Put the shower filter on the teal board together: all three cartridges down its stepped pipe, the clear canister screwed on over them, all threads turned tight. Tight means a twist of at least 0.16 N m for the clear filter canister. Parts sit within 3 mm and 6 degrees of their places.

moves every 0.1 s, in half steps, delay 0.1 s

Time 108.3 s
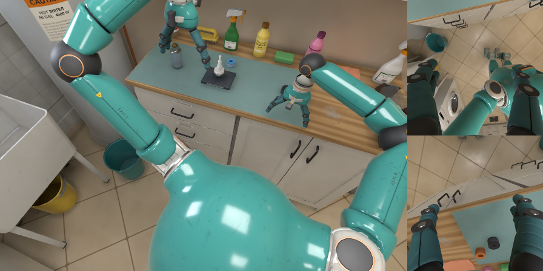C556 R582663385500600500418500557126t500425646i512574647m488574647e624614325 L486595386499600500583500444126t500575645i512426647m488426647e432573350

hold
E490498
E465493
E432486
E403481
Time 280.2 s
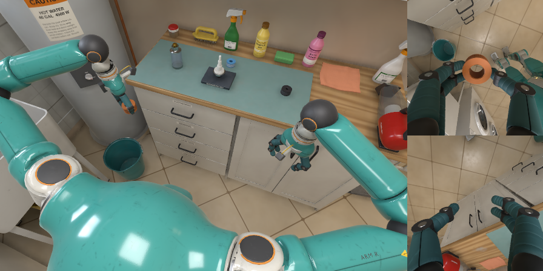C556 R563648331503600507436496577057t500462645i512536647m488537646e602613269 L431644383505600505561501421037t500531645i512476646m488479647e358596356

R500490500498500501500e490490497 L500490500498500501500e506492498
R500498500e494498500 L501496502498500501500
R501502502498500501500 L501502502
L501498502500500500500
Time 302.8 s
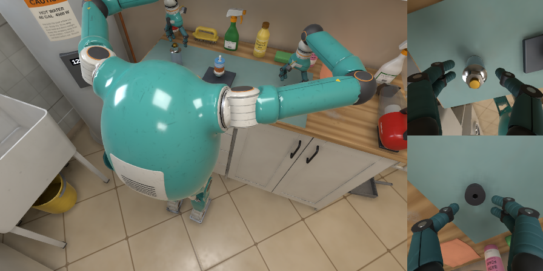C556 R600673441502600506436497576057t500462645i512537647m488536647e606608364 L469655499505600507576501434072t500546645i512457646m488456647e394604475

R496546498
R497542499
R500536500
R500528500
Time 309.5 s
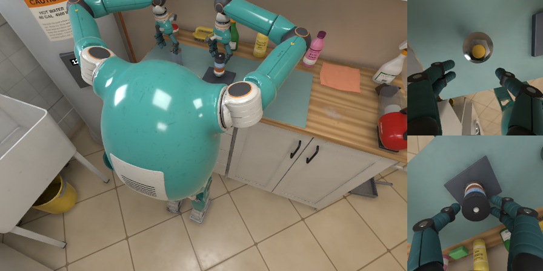C556 R520654466501600506436496577057t500463645i512537647m488537647e577606417 L457661488505600506576501434072t500546645i512457646m488456647e381605470

L519534521
L530532528
L529528526
L522528519
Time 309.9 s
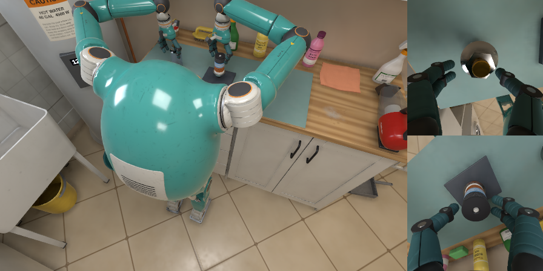C556 R520654466501600506436496577058t500462645i512537647m488537647e577606417 L463668493505600506575500434072t500546645i512457646m488456647e386610473

L511528510
L502526503e504506502
L500516500
L500506500
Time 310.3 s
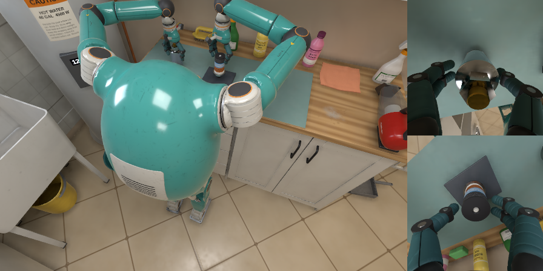C556 R520654466501600506436496577058t500462645i512537647m488537647e577606417 L464673494504600506575501434072t500546645i512457646m488456647e388612473

hold
hold
hold
R500478500 Lt500495500i500505500m500505500
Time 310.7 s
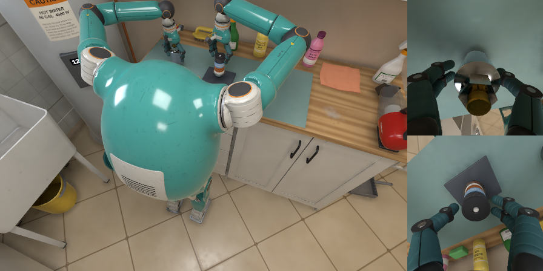C556 R520654466501600506436496577058t500462645i512537647m488537647e577606417 L464673494505600506575501434072t500546645i512457646m488456647e388612473

R500458500
R503454498 Lt500495500i500505500m500505500
R511464491e506474491 Lt500495500i500505500m500505500
R524472478 Lt500495500i500505500m500505500
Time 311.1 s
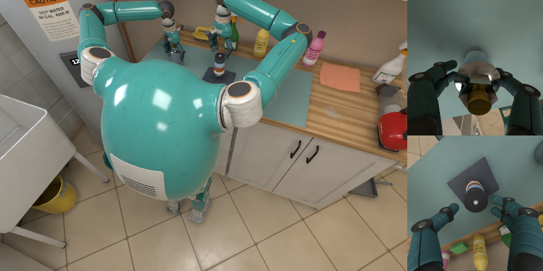C556 R521646465501600506436496577058t500462645i512537647m488537647e577601416 L464673494505600506575501434061t500540645i512462646m488462647e388612473

R538482463 Lt500501500i500505500m500505500
R558490446 Lt500502500i500505500m500505500
R572494432 Lt500502500i500505500m500505500
R578498425 Li500505500m500505500
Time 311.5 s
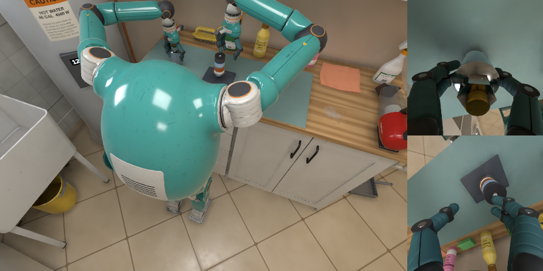C556 R535643452501600506436496577058t500462645i512537647m488537647e588600405 L464673494505600506575501434055t500540645i512468646m488468647e388612473

R581500423 L502498499i500499500m500506500
R582500425 L502482499m500506500
R582500425e548488387 L506462494t500492499i500505499m500505499
R582502425e540484381 L516448485500496500500t500477496i500517497m500514496
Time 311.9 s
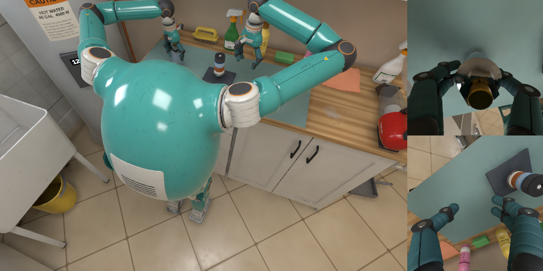C556 R550643438501600506436496576058t500462645i512537647m488537647e601599382 L465669494505600506575501434054t500541645i512468646m488471647e388610473

R581502423500500500500e528482377 L531442475500494500500t500465490i500526493m500523492
R579504427e518482377 L546440465500492500500t500463488i500527492m500526491
R572502434e504476388 L558436457500490500500t500463487i500529491m500528490
R554502451 L562438452498490501500
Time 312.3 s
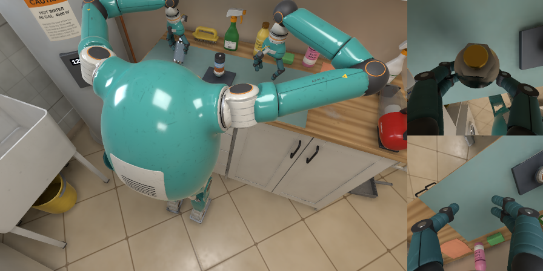C556 R567643422501600507436496576058t500462645i512537647m488537647e605595356 L474656486505600507579501439050t500538645i512469646m488472647e396604475

R536502467 L566440455498490501500
R518500484 L570438457500490500500
R507500493 L571440459500490500500
L573442462500490500500
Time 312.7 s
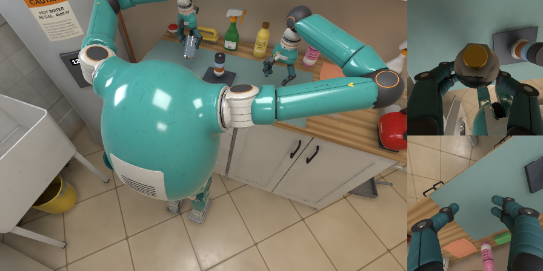C556 R572643417501600506436496576058t500462645i512537647m488537647e604592348 L488643477504600507584501445050t500537645i512469646m488472647e412598477

L576446463500492500500
L576458467500492500500
L576472470499492498500e573462481
L574488474499492498500e567460478
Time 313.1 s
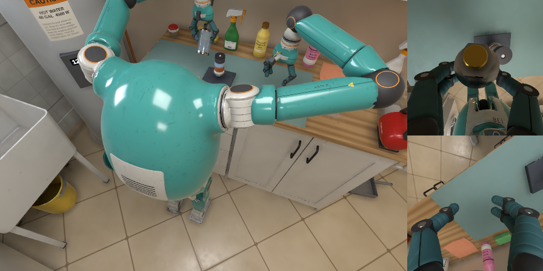C556 R572644417501600506436496576058t500462645i512537647m488537647e604593348 L505634470503600507587501451050t500537645i512469646m488472647e430590474

L570498479500492500500e564476477
L552508485500494500500
L534506490
L517506496
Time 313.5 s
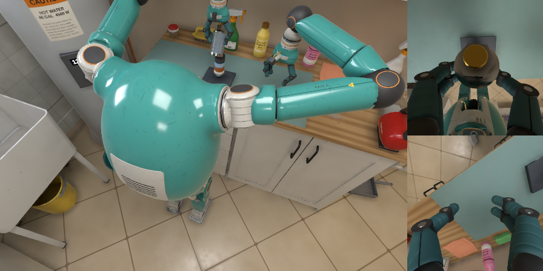C556 R572643417501600506436496576058t500462645i512537647m488537647e604593348 L516635466502600507589501455050t500537645i512469646m488472647e441588471

L506502498
hold
L502502499
hold
hold
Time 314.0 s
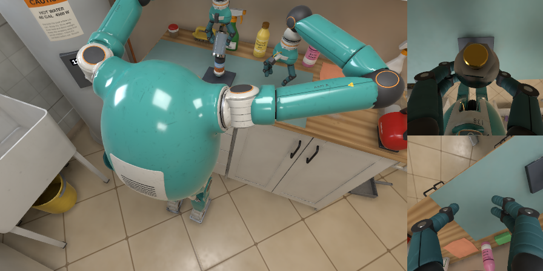C556 R572643417501600506436496576058t500462645i512537647m488537647e604593348 L517635466503600508589501455050t500537645i512469646m488472647e442588470

L502488499
L500474500
L491472504503500498500
R500500500 L477480508505502497500
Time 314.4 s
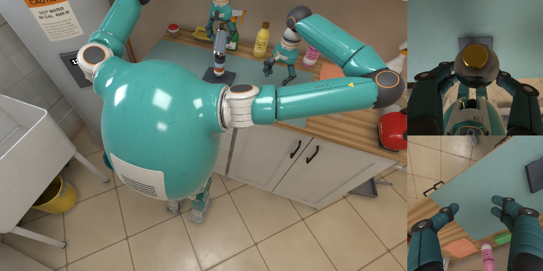C556 R572643417501600506436496576058t500462645i512537647m488537647e604593348 L517631467503600508589501455050t500537645i512469646m488472647e441586470

L460492512511506495500
L444506517516510495500
L431524523519512492500
L423540528522514490500
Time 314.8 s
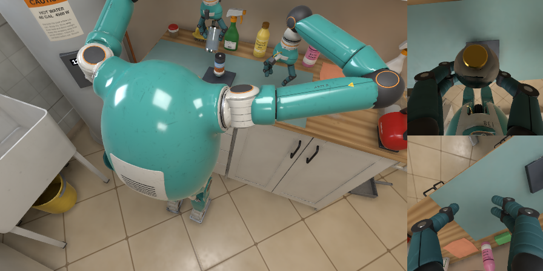C556 R572644417501600506436496576058t500462645i512537647m488537647e604593348 L506632470509598519586502449050t500537645i512469646m488472647e428586473

L421554530526516488500e393524515
L424562530526516488500e393528508
L428568528525516486500e393538500
L432572527525516486500e394544495
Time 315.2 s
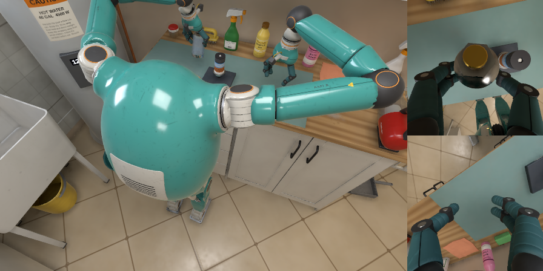C556 R572643417501600506436496576058t500462645i512537647m488537647e604592348 L490645477521591534579504439050t500537645i512469646m488472647e404593475

L435572525523516488500e399546487
L441572524520516487500e404546481
L453562519517512486500e418540477
L464556514515510490500
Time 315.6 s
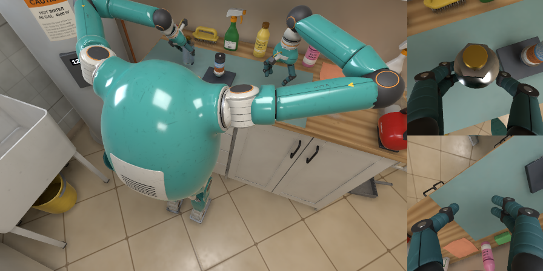C556 R572644417501600506436496576058t500462645i512537647m488537647e604593348 L478660482535583544573506432050t500537645i512469646m488472647e384603471

L478544510512508492500
L487542506
L495532503502502499500
L498524501502500499500
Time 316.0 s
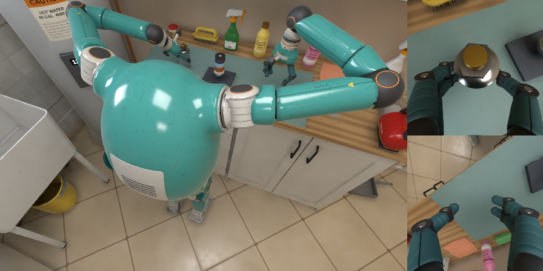C556 R572644417501600506436496576058t500462645i512537647m488537647e604593348 L475669483540579547570507429050t500537645i512469646m488472647e379609469

L500514500
hold
L500500500
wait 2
L500502500
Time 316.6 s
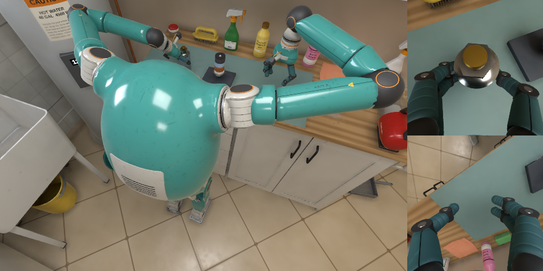C556 R572644417501600506436496576058t500462645i512537647m488537647e604593348 L475671483540578548570507429050t500537645i512469646m488472647e379610469

L500504500
L500506500
L500506500
L500506500
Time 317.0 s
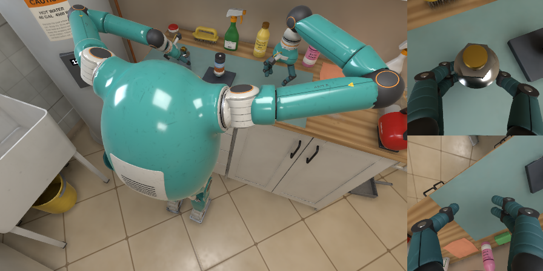C556 R572644417501600506436496576058t500462645i512537647m488537647e604593348 L475672483540578547570507429050t500537645i512469646m488472647e379611469

L500504500
L500502500
L500502500
L500504500
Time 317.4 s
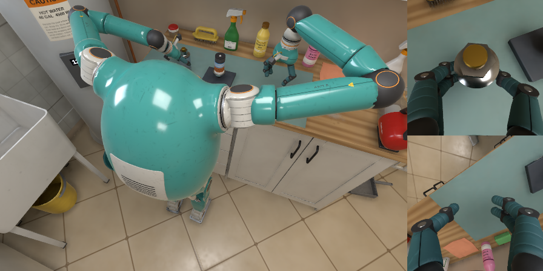C556 R572644417501600506436496576058t500462645i512537647m488537647e604593348 L475672483540578548570507429050t500537645i512469646m488472647e379612469

hold
L500500500
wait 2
L499500498
hold
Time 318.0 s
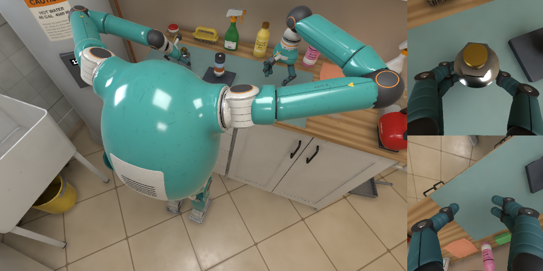C556 R572644417501600506436496576058t500462645i512537647m488537647e604593348 L475672483540578548570507429050t500537645i512469646m488472647e379612470

hold
Lt500467490i500527492m500526492
Lt500485497i500513497m500512497
Lt500501500i500500501m500499500
Lt500502500i500498500m500498500
Lt500502500i500497500m500497500
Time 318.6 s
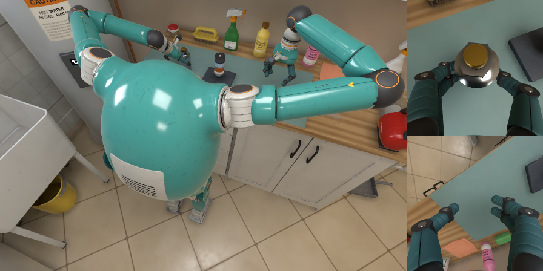C556 R572644417501600506436496576058t500462645i512537647m488537647e604593348 L475672483540578548570507429055t500540645i512467647m488470647e379612469

Lt500503500i500496500m500497500
Lt500509500i500489500m500487500
Lt500507500
Lt500503501
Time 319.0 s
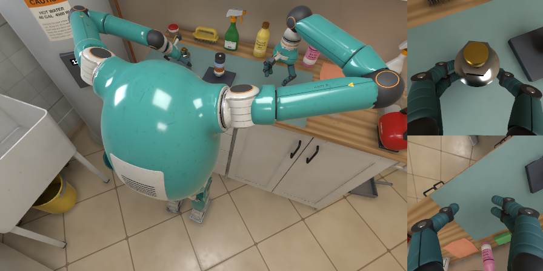C556 R572644417501600506436496576058t500462645i512537647m488537647e604593348 L475672483540578547570507429070t500547645i512459647m488460647e379612469

Lt500498500
hold
L501500502497500502500
L501500502491500508500
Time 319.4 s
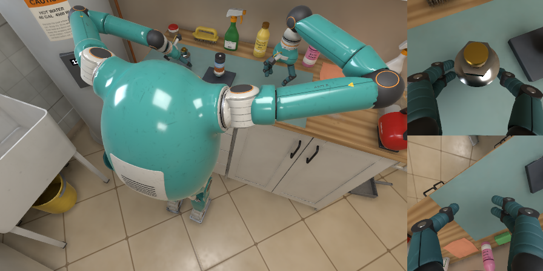C556 R572644417501600506436496576058t500462645i512537647m488537647e604593348 L475672483539579547570507429072t500545645i512456647m488457647e379612470

L504498502483500514500
L504498502478498517500
L505498504476498518500
L507500503475500521500
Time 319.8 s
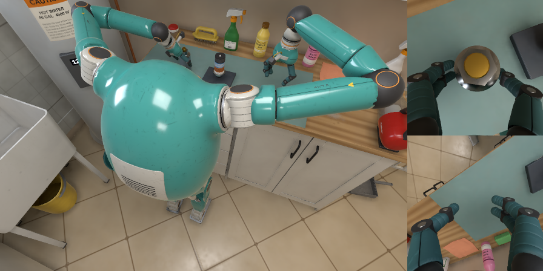C556 R572644417501600506436496576058t500462645i512537647m488537647e604593348 L475673484529589535570505429072t500545645i512456647m488457647e384608472

L507500503474500522500
L507500503473498520500
L505498504474498519500
L504500502477498520500e540490510
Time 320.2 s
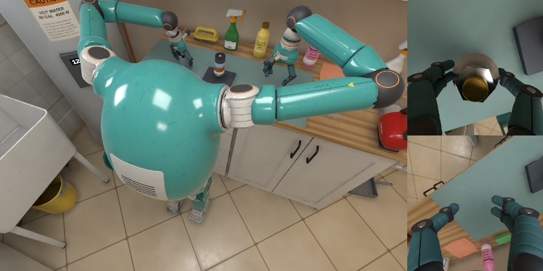C556 R572644417501600506436496576058t500462645i512537647m488537647e604593348 L476673484512598515570502429072t500545645i512456647m488457647e393606475

L504500502481500515500
L504500502488500510500
L500502500493500507500
hold
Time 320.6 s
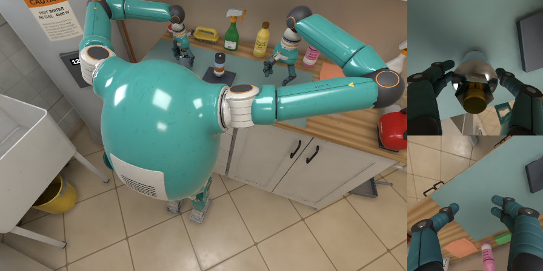C556 R572644417501600506436496576058t500462645i512537647m488537647e604593348 L476673484505600506570501429072t500545645i512456647m488457647e398605476

hold
Lt500498500i500502500m500501500
Lt500495500i500505500m500505500
Lt500495500
Lt500495500i500505500m500505500
Lt500495500i500505500m500505500
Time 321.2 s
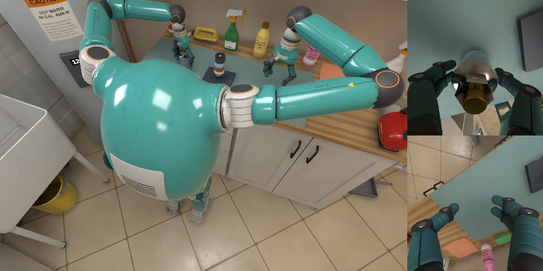C556 R572644417501600506436496576058t500462645i512537647m488537647e604592348 L476673484505600506570501429062t500540645i512461647m488461647e398605476

Lt500495500i500505500m500505500
Lt500495500i500505500m500505500
Lt500495500i500505500m500505500
Lt500501500i500501500m500505500
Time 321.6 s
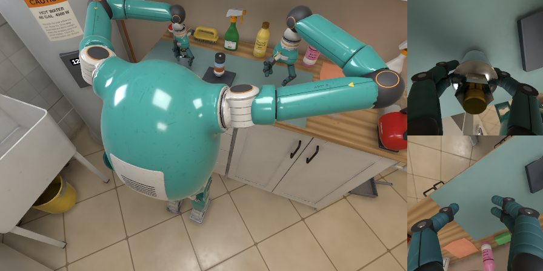C556 R572644417501600506436496576058t500462645i512537647m488537647e604592348 L476673484505600506570501429054t500537646i512465647m488466647e398605476

Lt500491499i500507499m500507499
Lt500477494i500518496m500517496
Lt500464487i500527492m500526492
Lt500464486i500528492m500527492
L502486499t500464486i500529491m500528491
L503466498m500529491
L511446495500496500500
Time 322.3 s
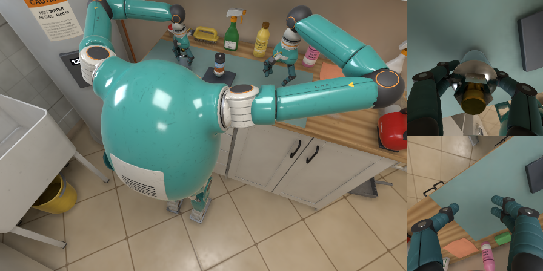C556 R572644417501600506436496576058t500462645i512537647m488537647e604592348 L476671484505600506570501429050t500533645i512466646m488467647e399604476

L523436488499492498500
L537428480499488498500
L549422473500486500500
L557420470500486500500
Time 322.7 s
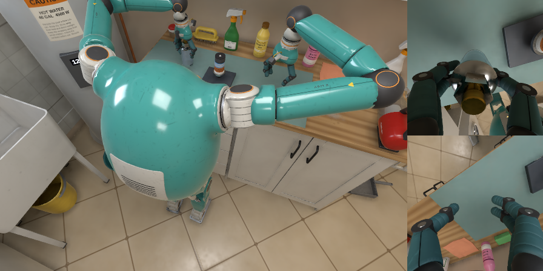C556 R572644417501600506436496576058t500462645i512537647m488537647e604592348 L483655480505600507576501435050t500533645i512466646m488467647e405597476

L560422468500486500500e566452495
L564426466498486501500e570452490
L565430465498486501500
L566442466500486500500
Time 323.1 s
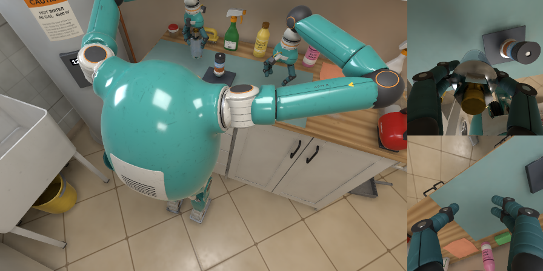C556 R572643417501600506436496576058t500462645i512537647m488537647e604592348 L495640474504600507582501442050t500533645i512466646m488467647e420587474

L564462470500488500500
L565480475500490500500
L565496479500490500500
L555506486500492500500
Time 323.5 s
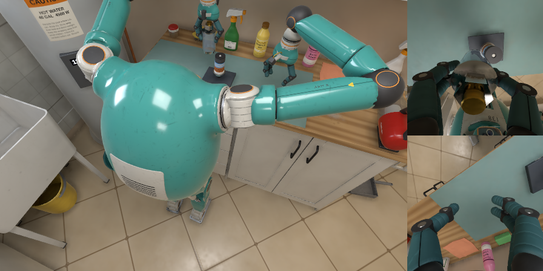C556 R572644417501600506436496576058t500462645i512537647m488537647e604592348 L509633468503600507586501450050t500533645i512466646m488467647e435584471

L539508491499494498500
L523506495501496497500
L511504498
hold
